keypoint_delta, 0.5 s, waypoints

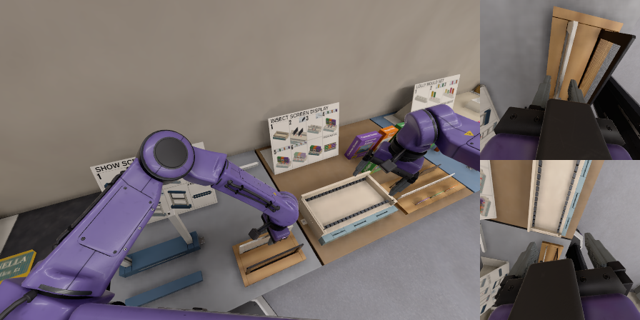R 413 452 313, 0 100 0, 73 0 -69, 94. L 106 668 220, -8 100 -3, 35 0 -94, 36. Base. Camera 773, 0 75 66, 100 0 0

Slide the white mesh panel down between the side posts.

R500500500 L500500499487499534512500467
